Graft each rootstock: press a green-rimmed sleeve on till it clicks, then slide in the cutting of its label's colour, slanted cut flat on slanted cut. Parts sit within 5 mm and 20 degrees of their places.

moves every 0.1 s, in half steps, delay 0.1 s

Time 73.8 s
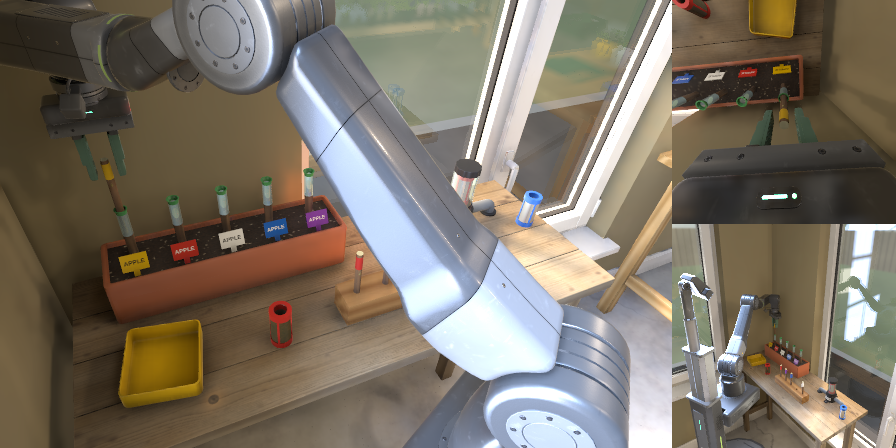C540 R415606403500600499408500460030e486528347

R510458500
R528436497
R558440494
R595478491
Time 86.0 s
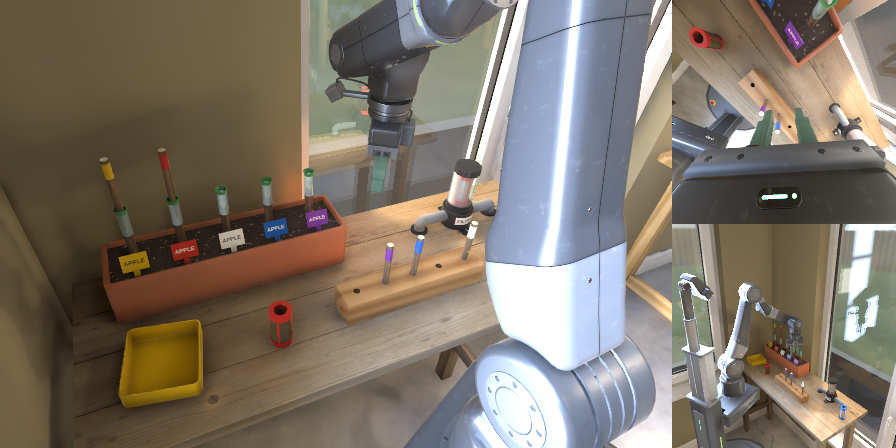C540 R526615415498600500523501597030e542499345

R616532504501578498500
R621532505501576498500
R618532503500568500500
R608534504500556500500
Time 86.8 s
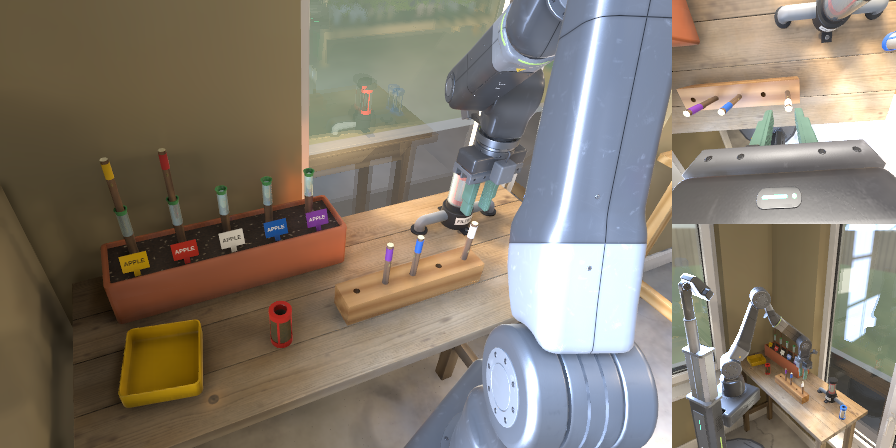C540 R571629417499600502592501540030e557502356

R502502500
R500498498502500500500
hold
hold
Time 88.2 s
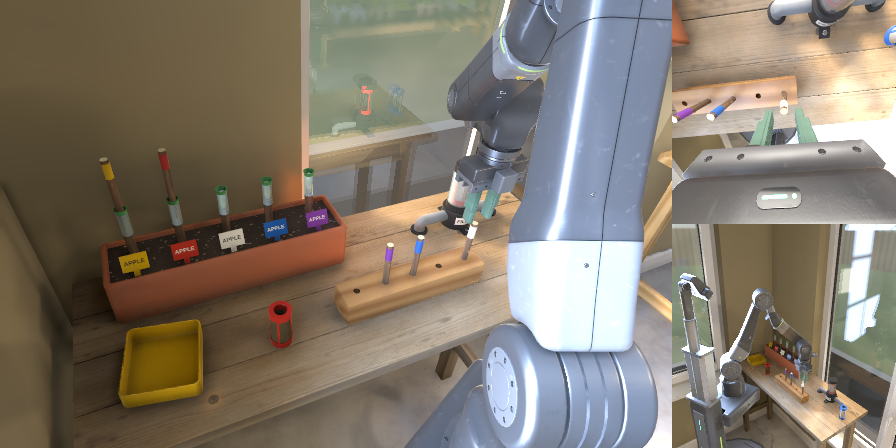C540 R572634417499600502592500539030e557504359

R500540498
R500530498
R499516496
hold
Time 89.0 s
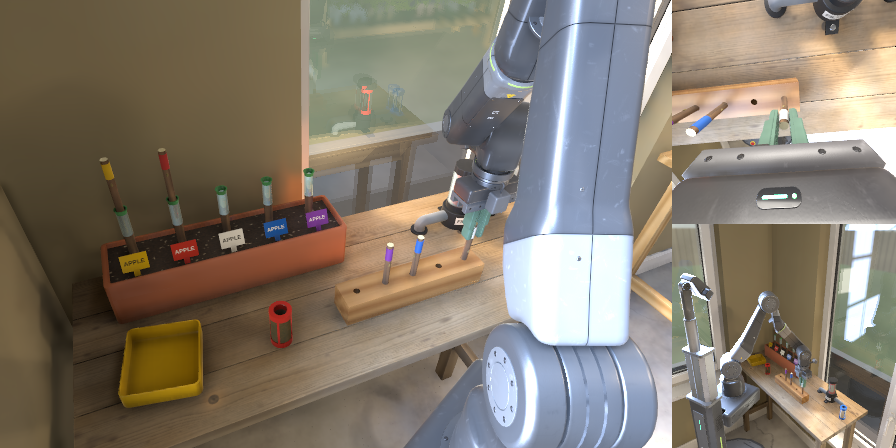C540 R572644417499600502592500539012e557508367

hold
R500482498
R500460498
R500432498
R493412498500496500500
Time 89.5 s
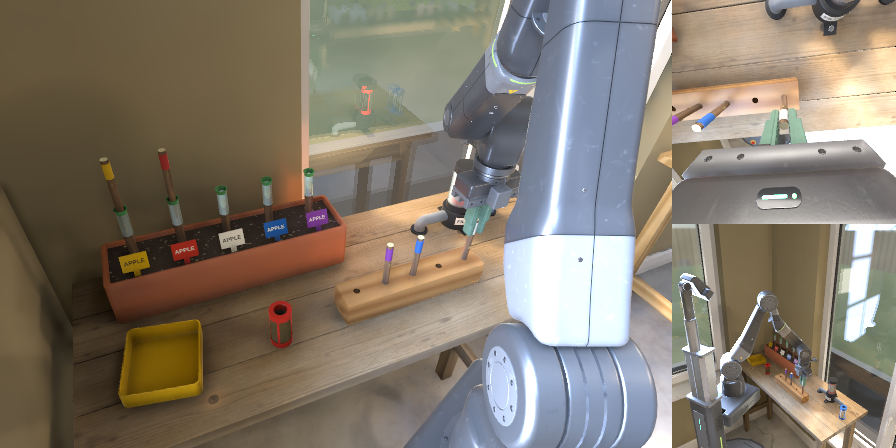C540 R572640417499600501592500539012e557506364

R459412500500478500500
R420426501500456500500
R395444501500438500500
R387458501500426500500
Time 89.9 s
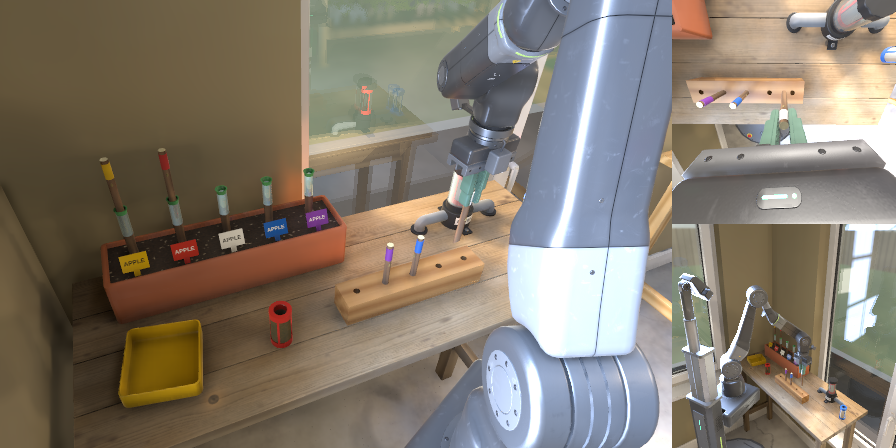C540 R563622417499600502585500553012e554499350

R391468500500422500500
R397470501500420500500
R403472501500418500500
R408472502500418500500
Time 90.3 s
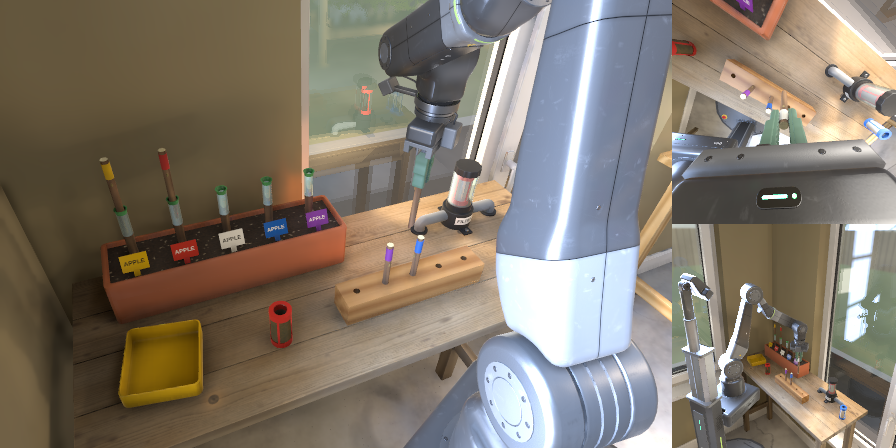C540 R540614418499600501542500591012e547498345

R412474501498420500500
R416474500498420500500
R418474500500420502500
R418474500500420502500
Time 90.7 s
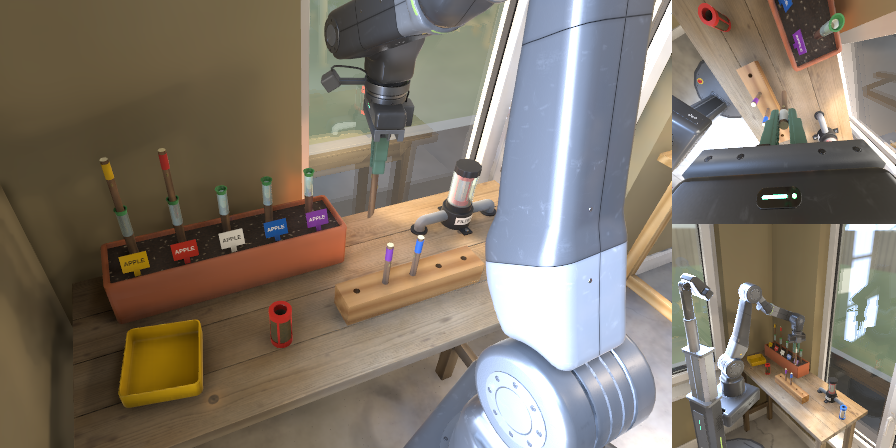C540 R520608418500600500482500598012e541499344

R416474500500420500500
R416474500500420500500
R414474501500420500500
R414474501500420502500
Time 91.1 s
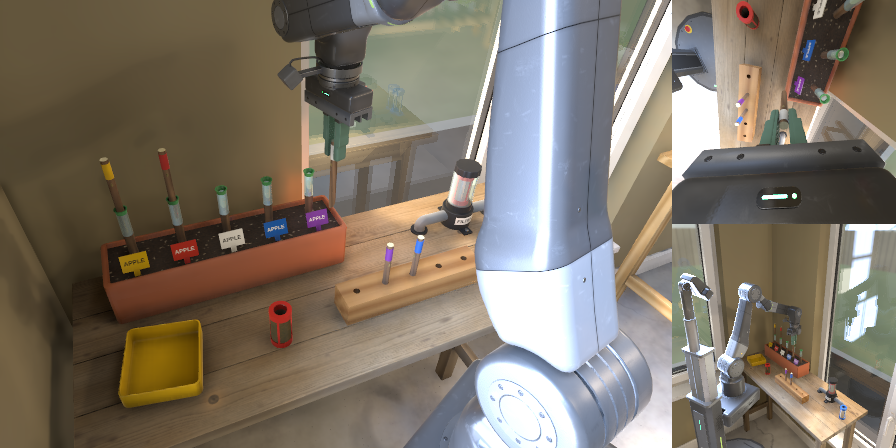C540 R502603419500600499429500571012e534500344

R410472502500420502500
R405470501502420500500
R397468501502420500500
R393466500500422502500
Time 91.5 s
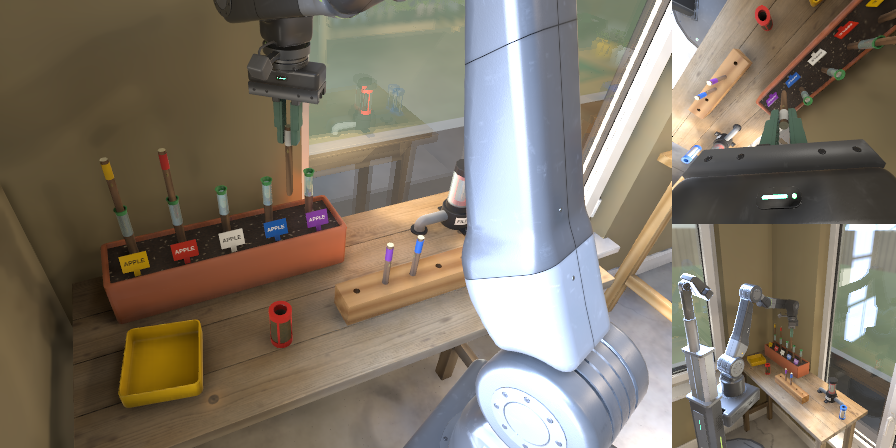C540 R482597420500600500402500518012e526503346

R395470501500432502500
R405476501500446500500
R430490499500464500500
R457502500500482502500
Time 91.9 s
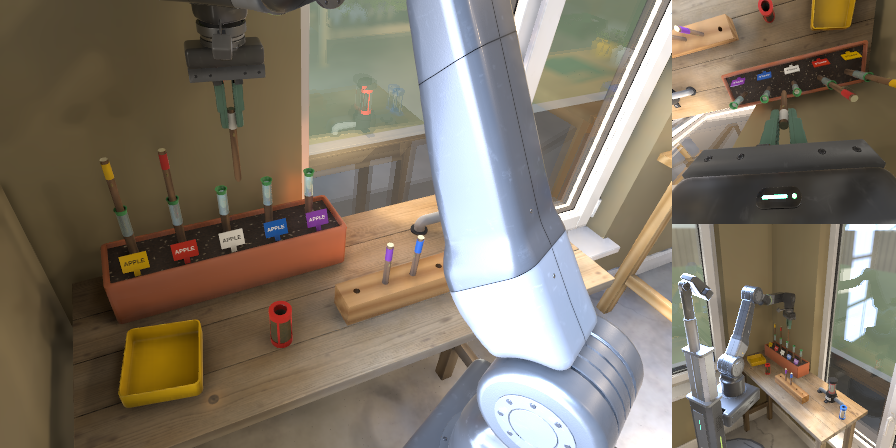C540 R459591420500600500405500468012e514509349

R481504499500494502500
hold
hold
hold
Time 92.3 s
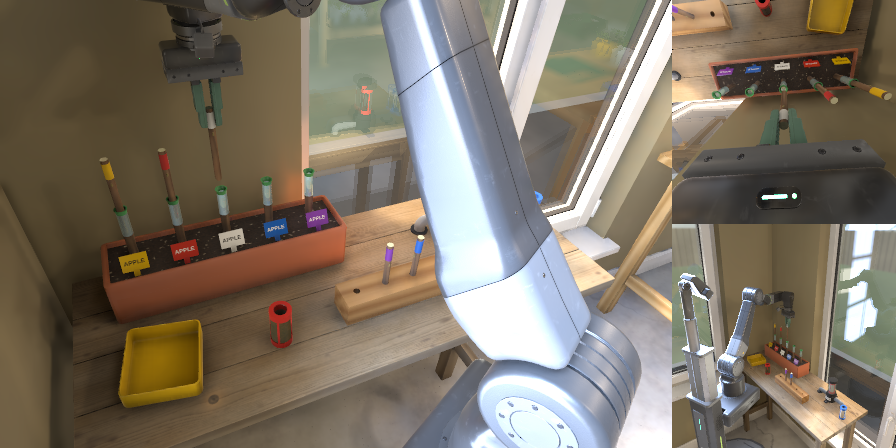C540 R453591420500600500408500460012e511512350

hold
hold
R504498499
R504498501
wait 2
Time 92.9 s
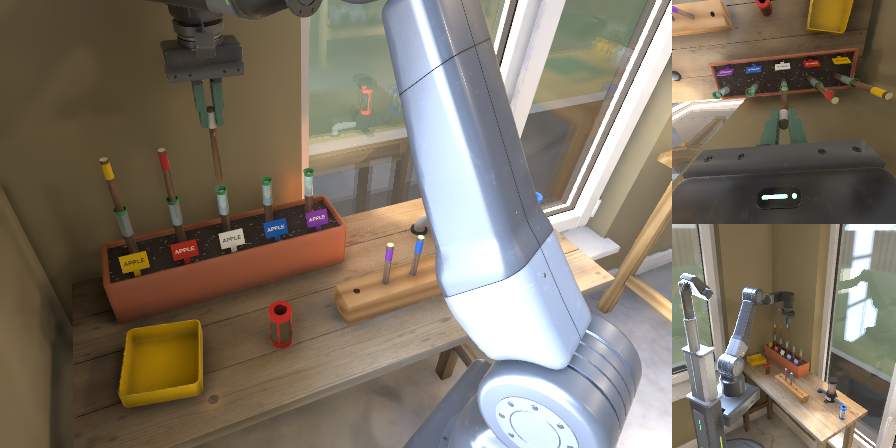C540 R454591420500600500408500460012e511511350

hold
R501512498
R501526496500500498500
R499534496
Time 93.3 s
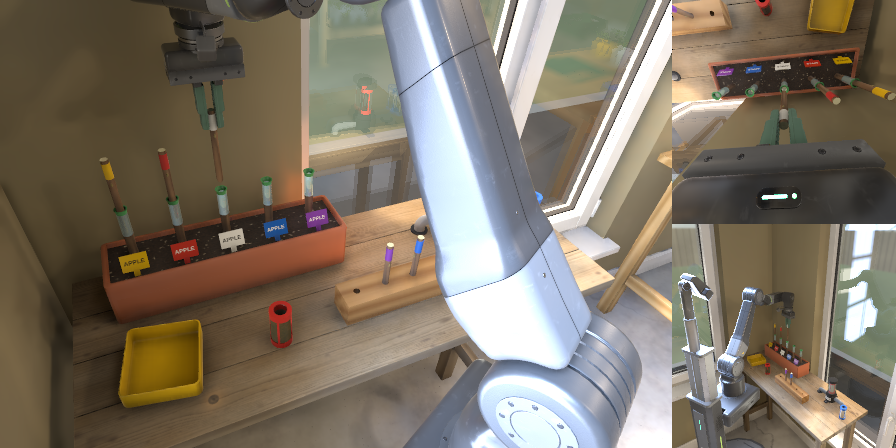C540 R454593420500600500408500460012e511512350

R500534498
R503530497
R505526495
R503524495
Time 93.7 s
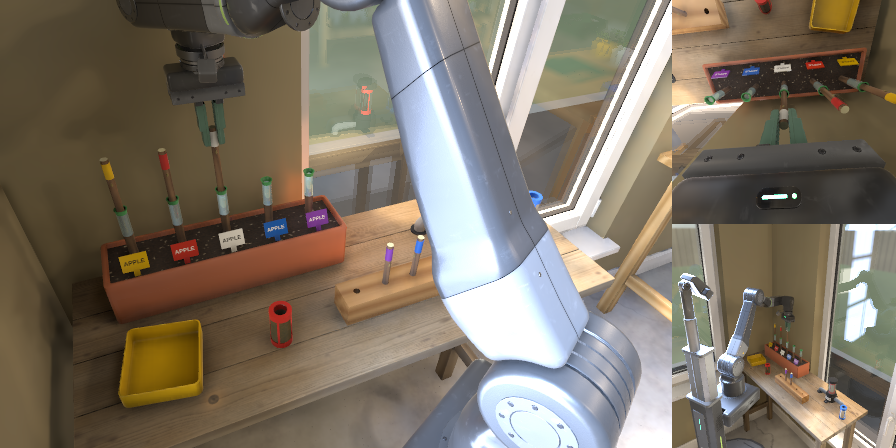C540 R454601420501600500408501460012e509513352

R501522498
R502518500
R502514500
R502510500
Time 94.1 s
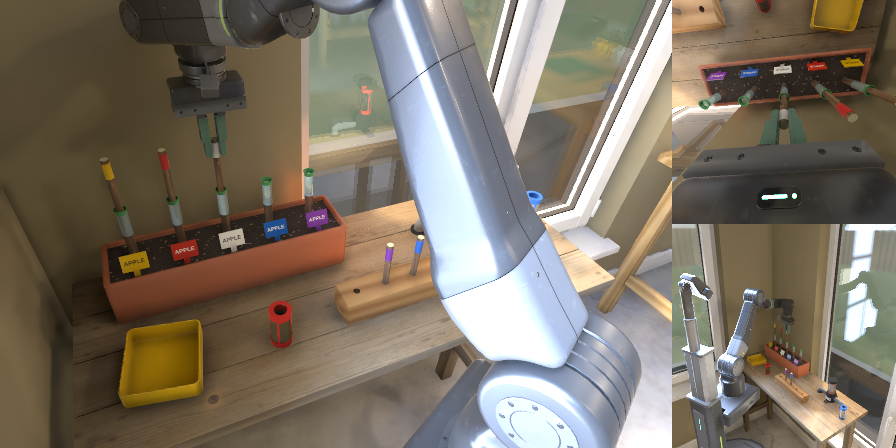C540 R454605420501600500408500460012e508514352

R501506498
R501504498
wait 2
R502498500
hold
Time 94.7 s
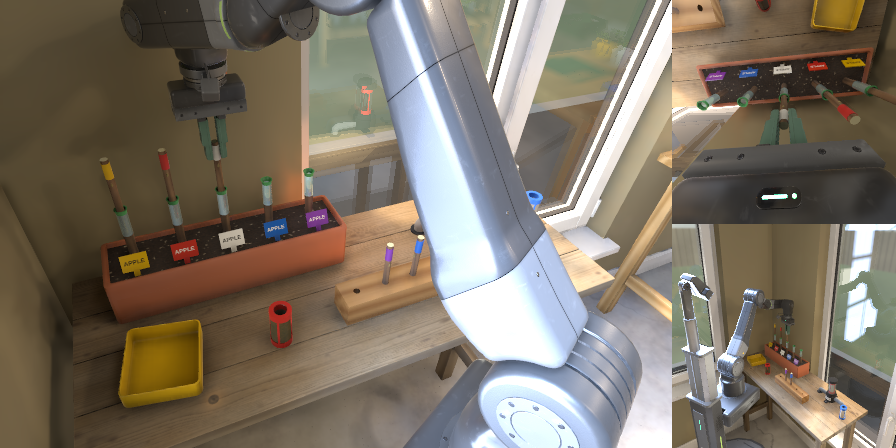C540 R454606420500600500408500460012e508514352

hold
hold
R501498498500500500518
hold
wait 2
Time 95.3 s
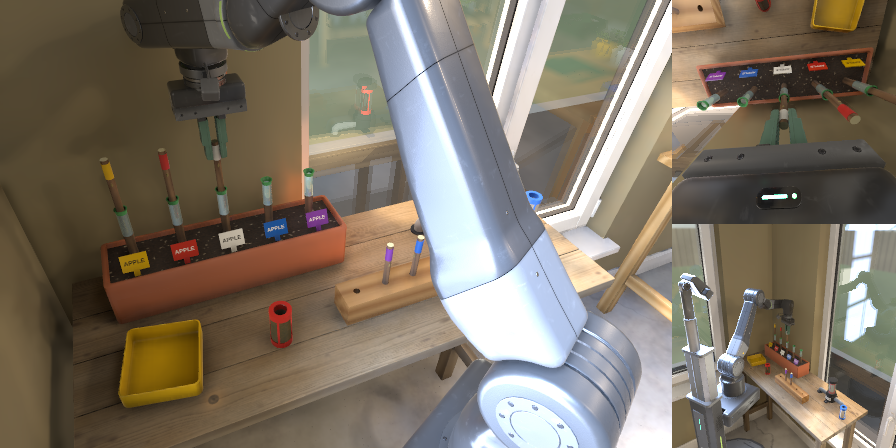C540 R454606420500600500408500460012e508514352

hold
hold
R502494500
R502480500
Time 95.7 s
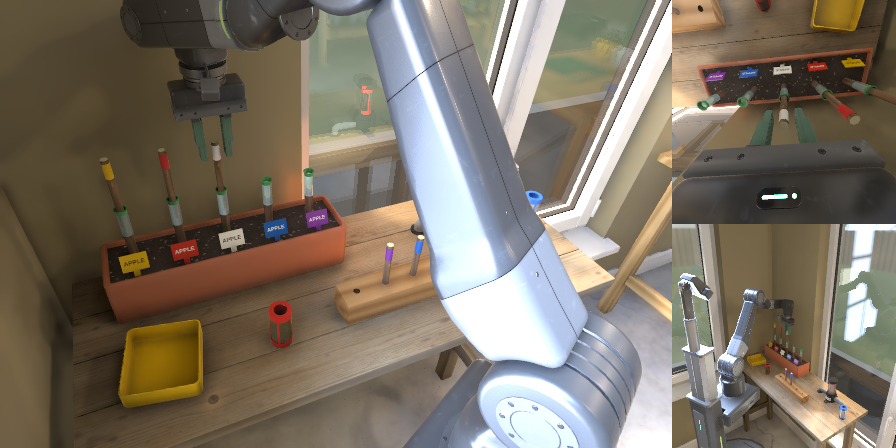C540 R454606420501600500408500460030e508514352

R508460498
R519436495500504500500
R545438491500514500500
R583474486500530500500
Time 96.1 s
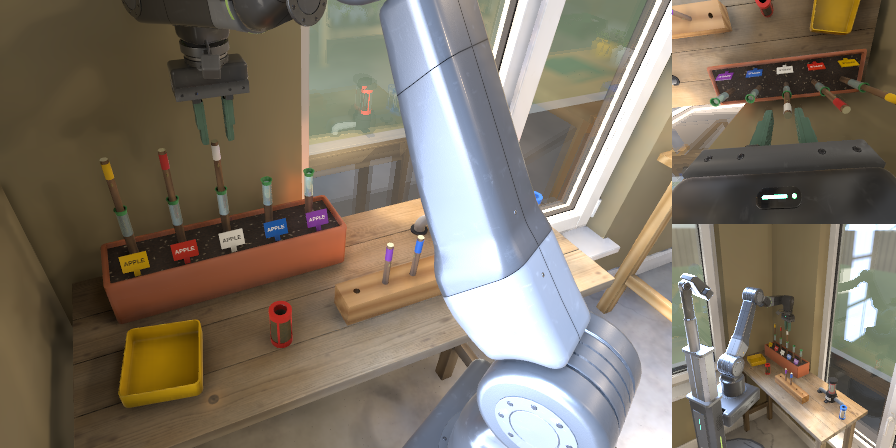C540 R456596419500600500407500462030e511512351

R613512482500544500500
R623534482500554500500
R621540480500560500500
R619542481498566500500
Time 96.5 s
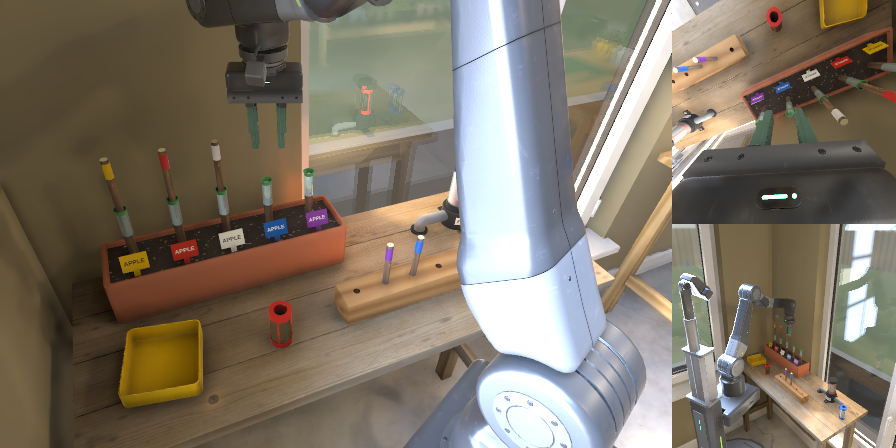C540 R480600416500600500400500496030e524504345

R619542481498570500500
R619542481500572500500
R619542481500572498500
R619542481500570500500
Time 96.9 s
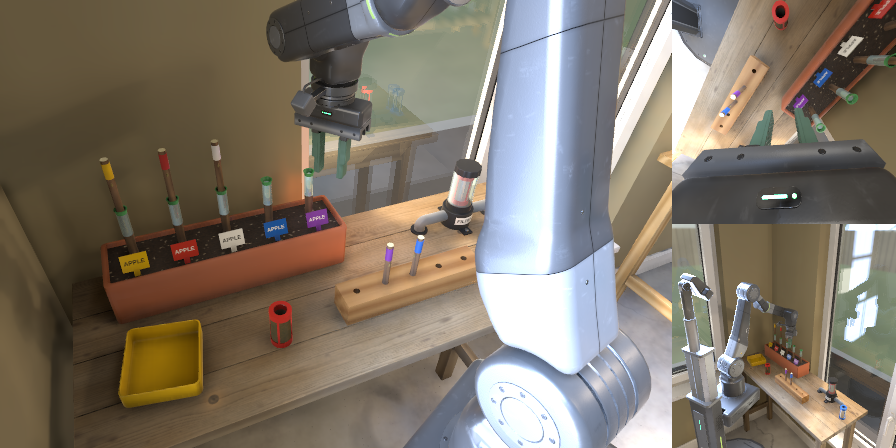C540 R506609412499600499412499547030e535499342

R617544481500568500500
R616544479500562500500
R611548481500554500500
R597552484500542500500
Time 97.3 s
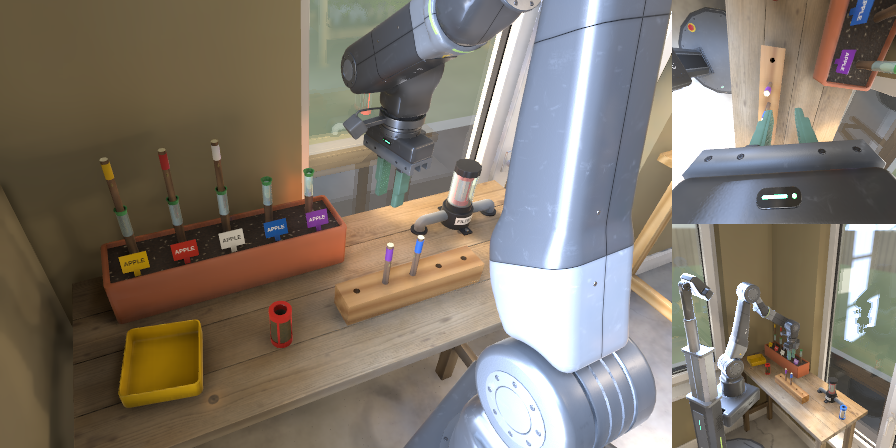C540 R531619408498600499445499583030e543497341

R573554488500530498500
R544548493500514498500
R517534496500504498500
R505516497
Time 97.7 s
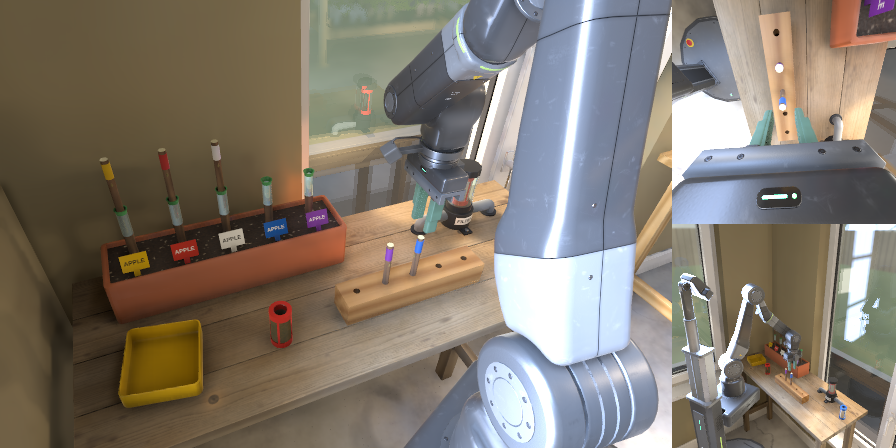C540 R545630406498600499461500592030e547499347

hold
hold
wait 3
R498498499
hold
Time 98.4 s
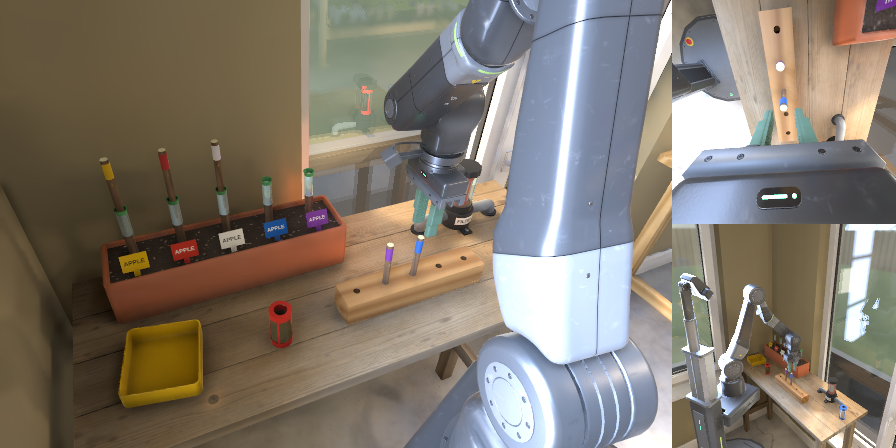C540 R545631406498600499461500592030e547500349

hold
hold
R500512498
R500528498
R499542496
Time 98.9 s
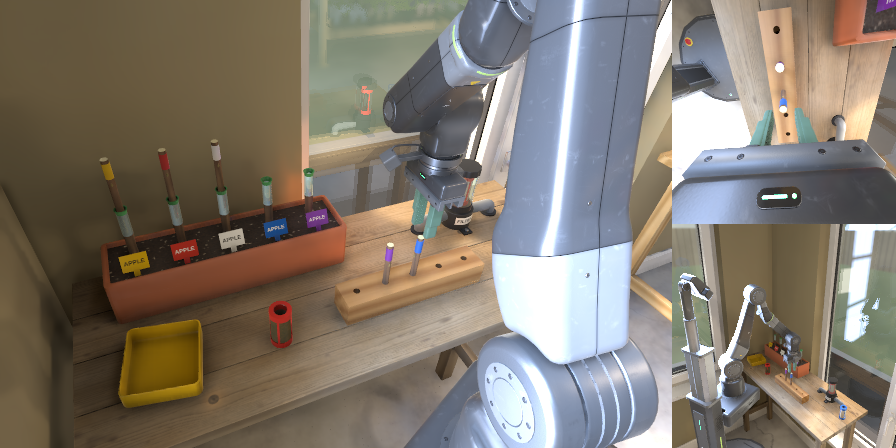C540 R545633406498600499461500592030e546500350

R499548496500500500494
R499542496
R500532498
R500516498
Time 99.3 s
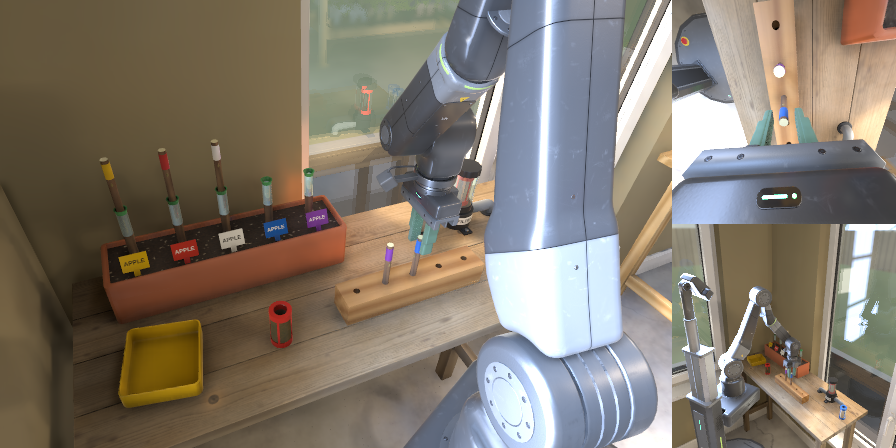C540 R545642406499600499461501592030e544504358

hold
hold
R500498498500500502486
hold
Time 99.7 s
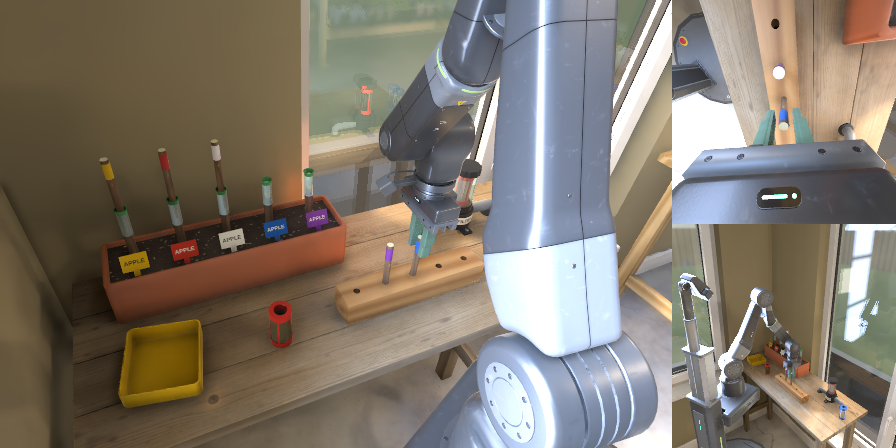C540 R544644406498600499461500592014e543505360

hold
hold
R500482498
R500460498
R501428498
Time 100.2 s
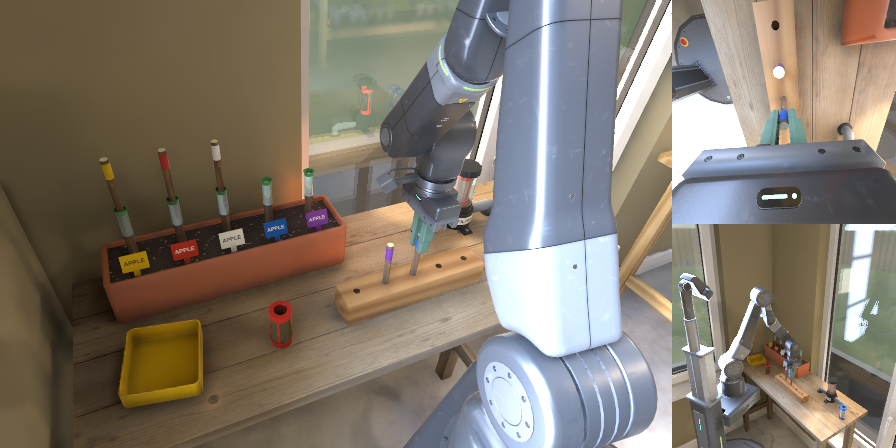C540 R544641406498600499461500592012e543504358

R494406500502496500500
R461404510502480500500
R423416523500460498500
R399430531500442498500
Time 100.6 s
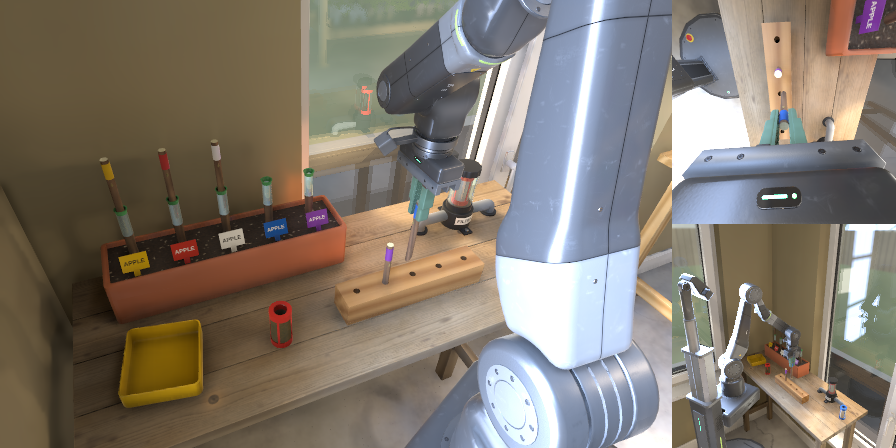C540 R539622407498600500452499588012e547498344

R391440535500430500500
R391446533500422500500
R393448533500418500500
R395448532500418502500
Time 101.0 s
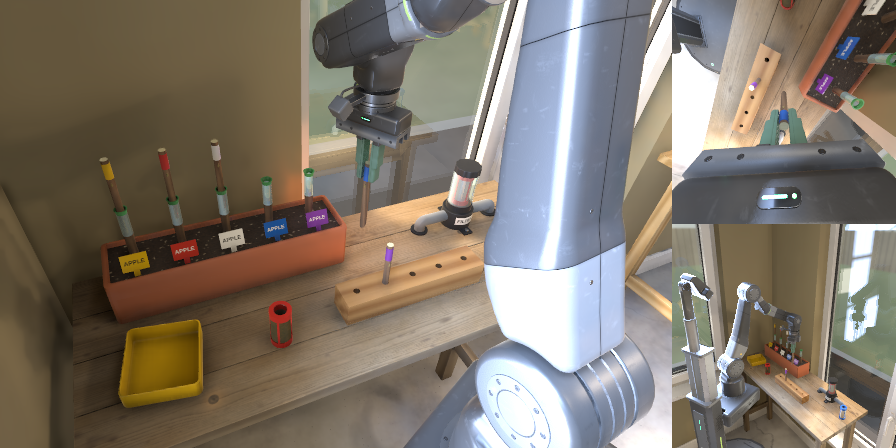C540 R516609415500600499414500550012e540498342

R395448532500418502500
R393448533500420500500
R391448533500424500500
R397452532500436502500
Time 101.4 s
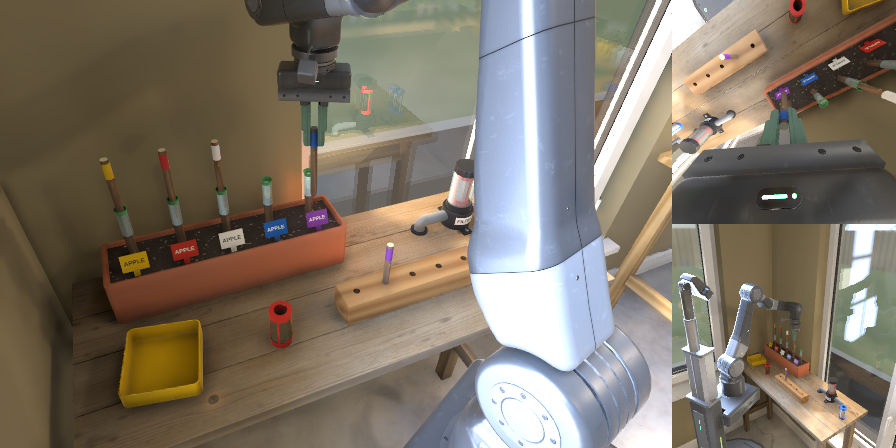C540 R492598423501600499400500492012e531502346

R408458529502450501500
R433476521502470501500
R457494511500486502500
R481502505500494502500
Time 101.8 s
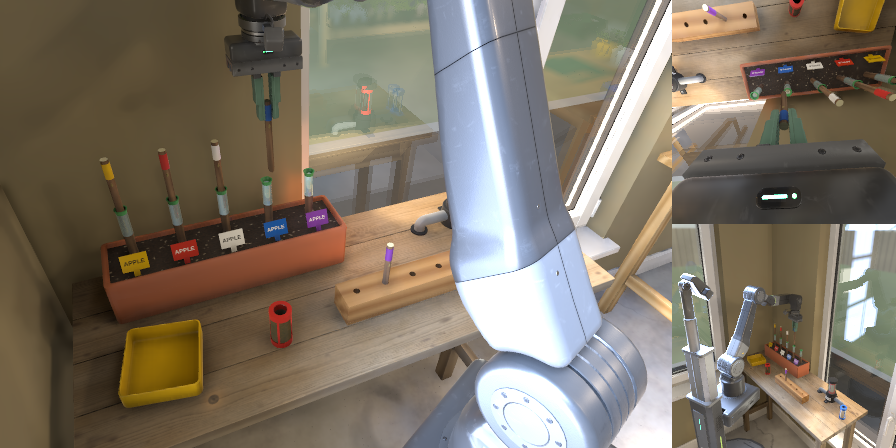C540 R474591428500600500408500461012e521507352

R496500501500498500500
hold
hold
R501500498
hold
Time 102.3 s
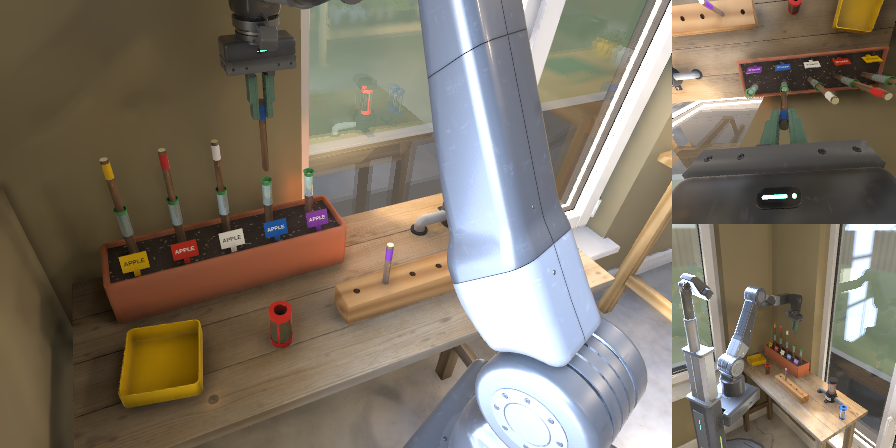C540 R473592429500600499409500460012e520509353

hold
R503498497
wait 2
R501500498
hold
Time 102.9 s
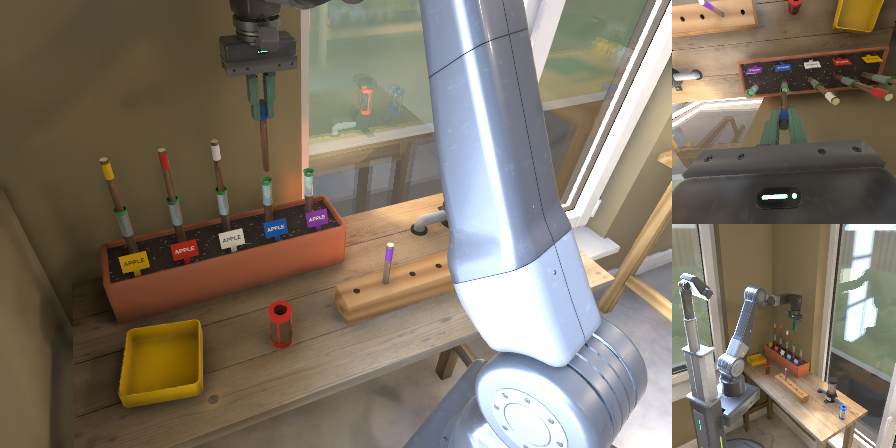C540 R473592429500600499409500460012e520508353

R500506498
R500516498
R500528498
R500534498
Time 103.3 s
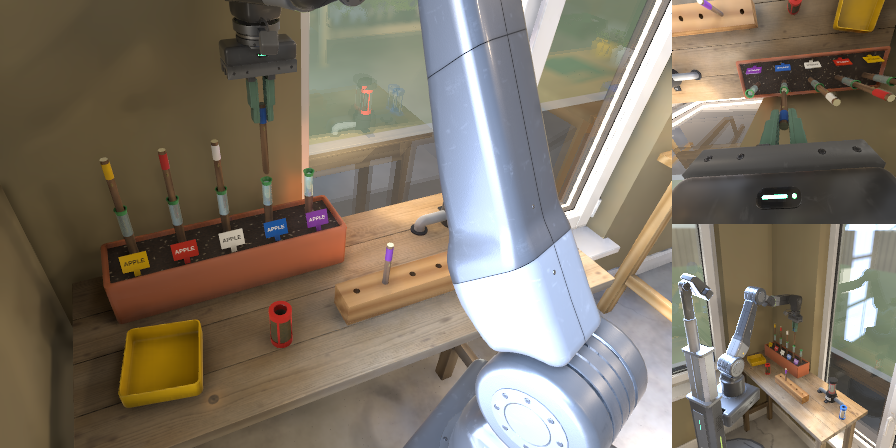C540 R473594429500600499409500460012e519509353

R501534496
R503528495
R503524495
R501522498
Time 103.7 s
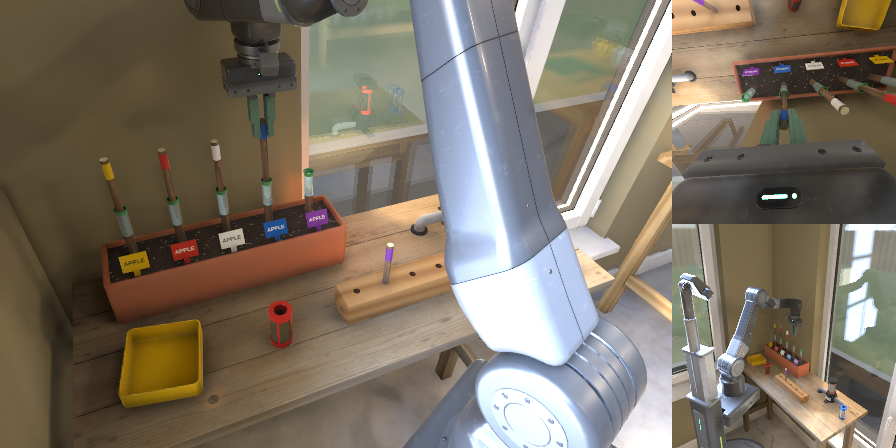C540 R473601428500600499409500460012e518510354

R501520498
R501516498
R501512498
R500508498
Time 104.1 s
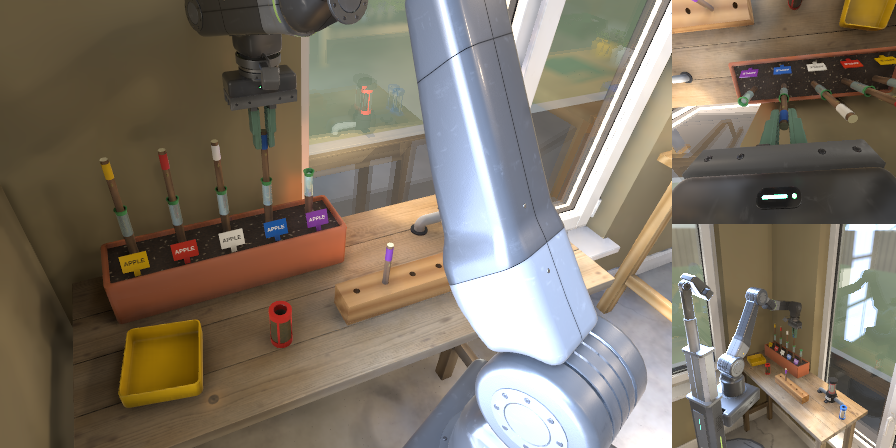C540 R473606428500600499409500460012e517511355

R500504500
hold
R502504500
hold
hold
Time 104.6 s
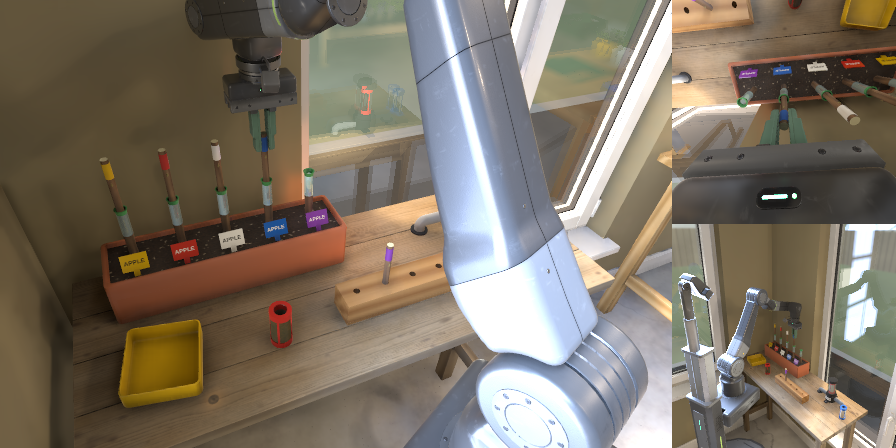C540 R473606428500600499409500460012e517511356

R501498498
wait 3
R502498500500500500518
hold
hold
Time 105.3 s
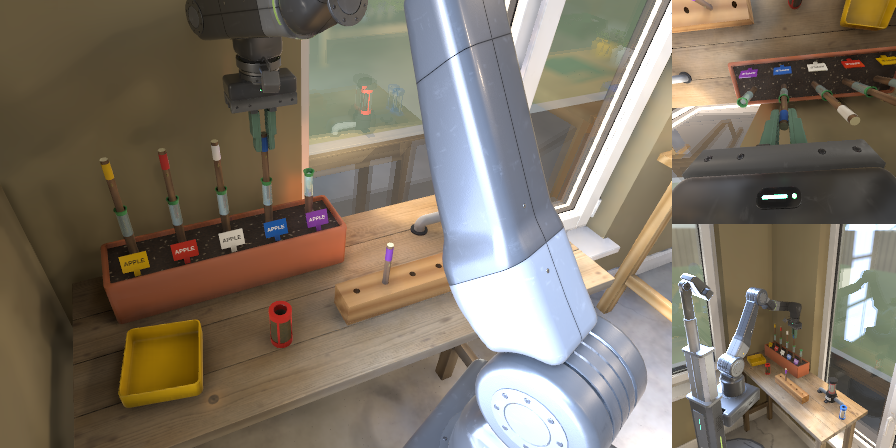C540 R473606428500600499409500460012e517511356

hold
hold
hold
hold
hold
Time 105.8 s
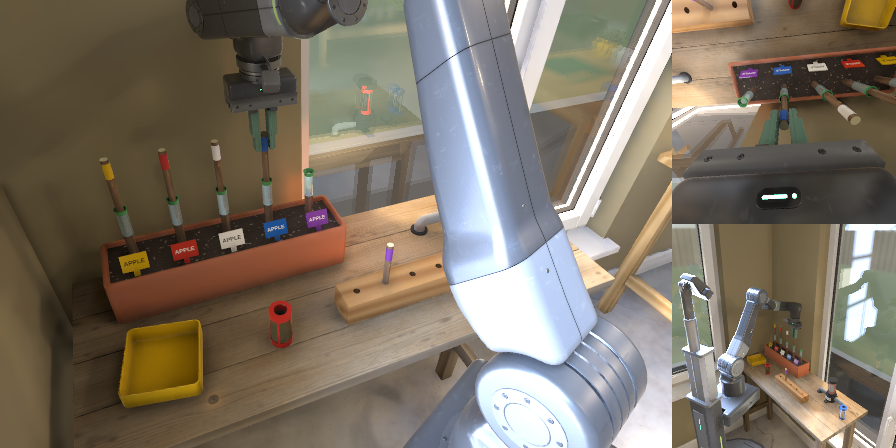C540 R473606428500600499409500460024e517511356

R500494498
R500480498
R507460494
R523438486
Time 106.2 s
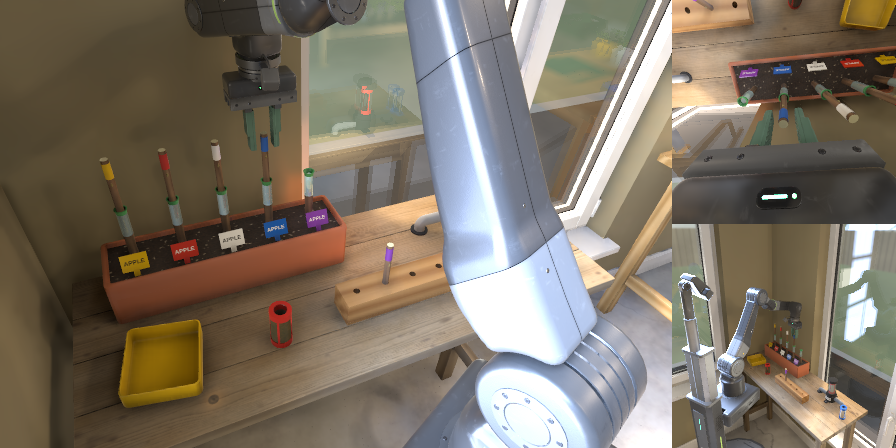C540 R473605429500600499409500460030e517511355

R548442476
R579484460
R602526448
R610546446498502500500
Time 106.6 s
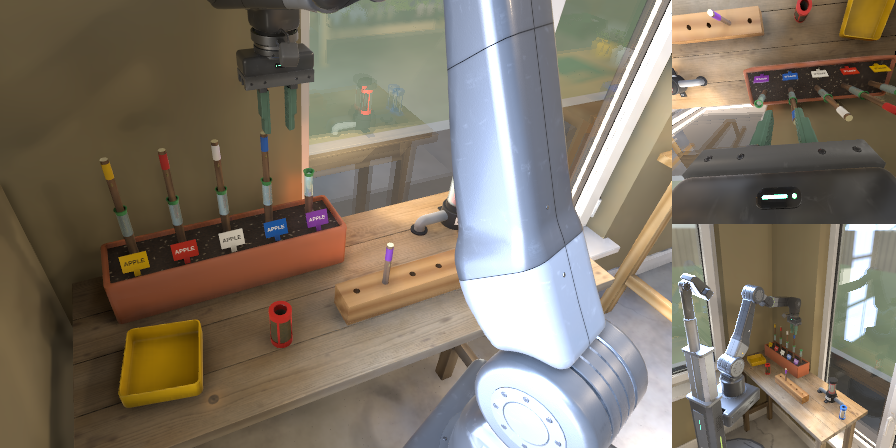C540 R483596423500600500409500460030e526504348

R608550446
R606552447
R606554447500500498500
R604562447500502498500
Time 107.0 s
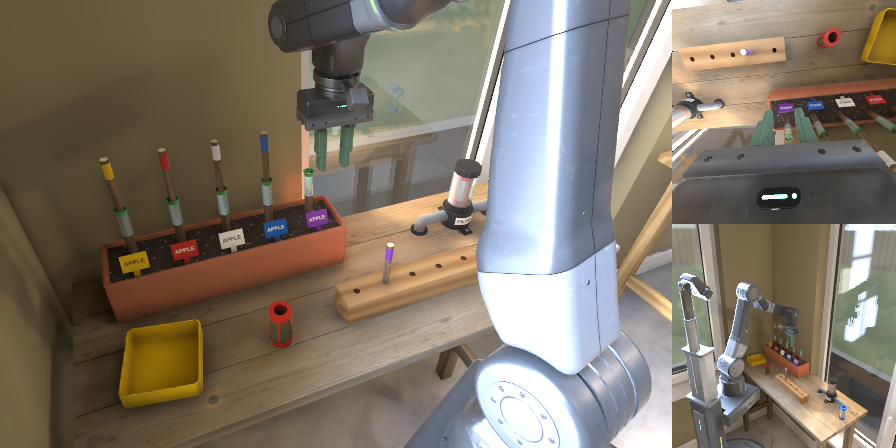C540 R506607412499600499408499460030e537498341

R595570452
R577576460
R555574472
R529558484
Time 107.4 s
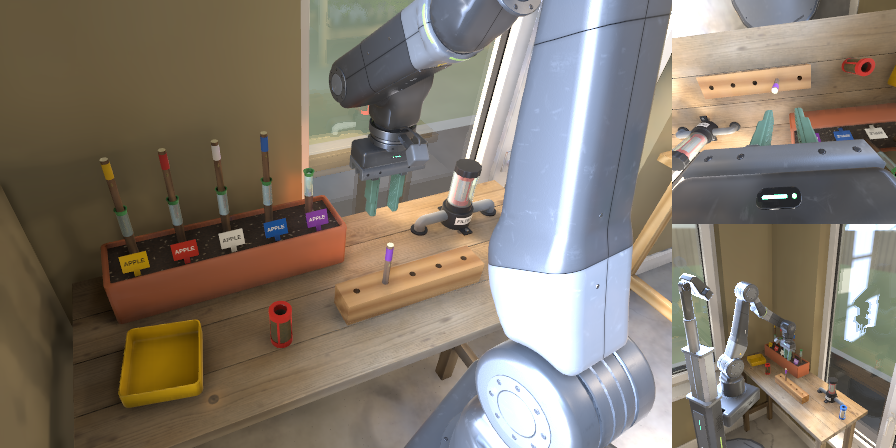C540 R526622402500600498408499461030e542497340

R511538493
R501518498
hold
hold
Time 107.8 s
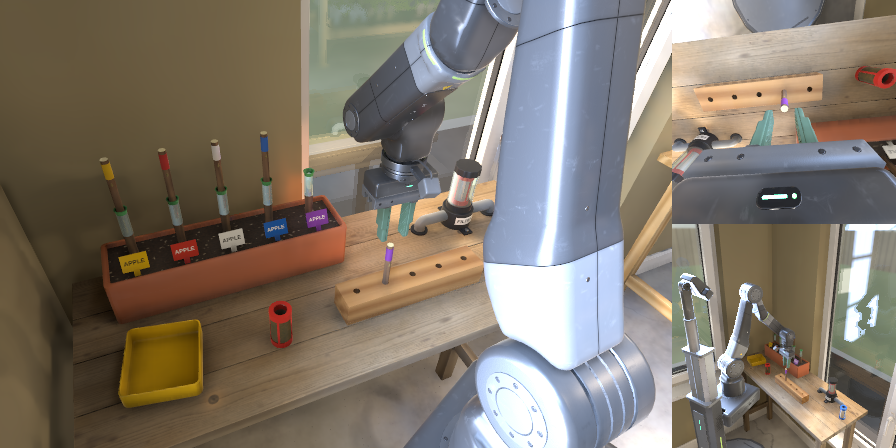C540 R530631400500600498408500461030e540499345

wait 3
R500498500
hold
R500498498
hold
hold
R500512498
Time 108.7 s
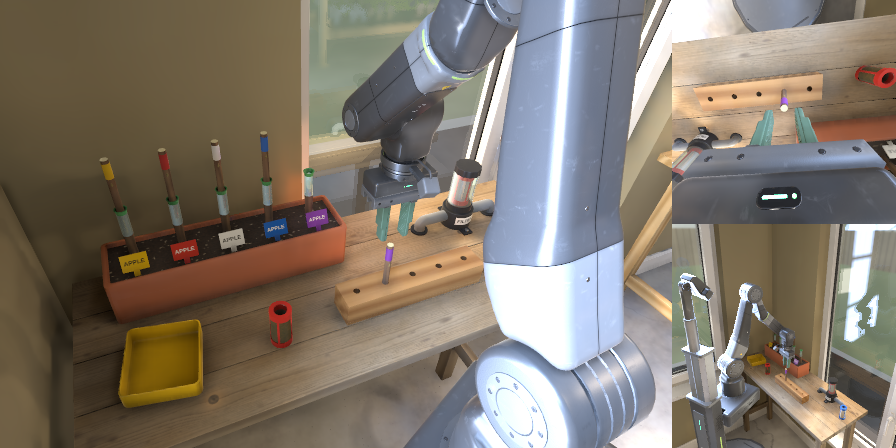C540 R530631400500600498408500461030e540499345

R500528498
R499542496
R499548496500500500494
R500542498
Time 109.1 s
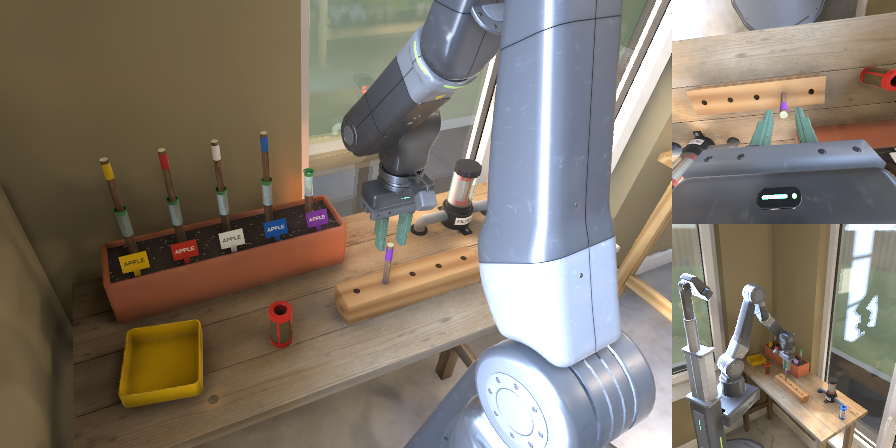C540 R530638400500600498408500461030e538501349

R501532498
R501516498
hold
hold
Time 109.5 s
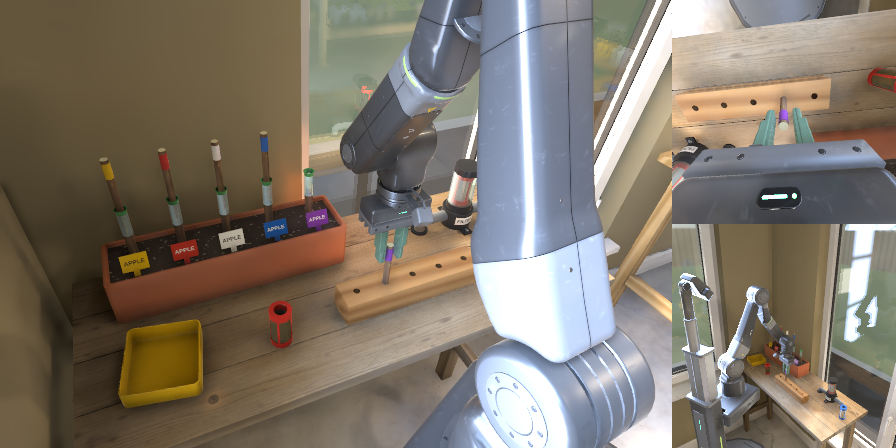C540 R530644400500600498408500461024e535504355

R500498498500500500486
hold
hold
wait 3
R500482498
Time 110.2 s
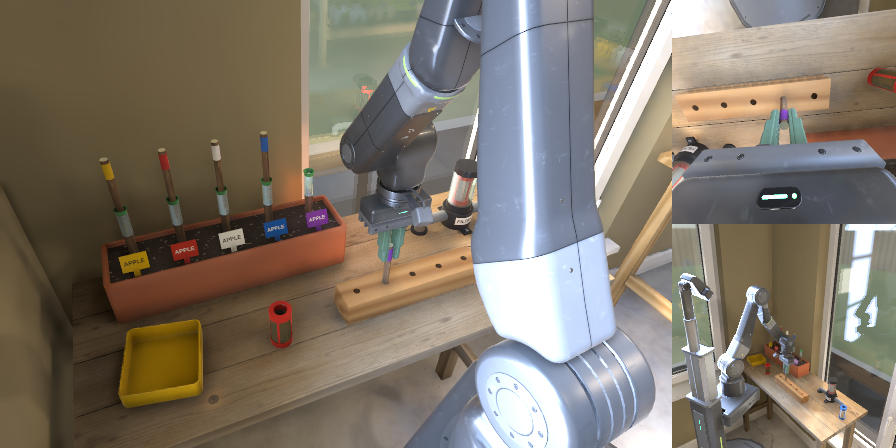C540 R530644400500600498408500461012e535504355

R500462498
R501432498
R498410500
R478402520
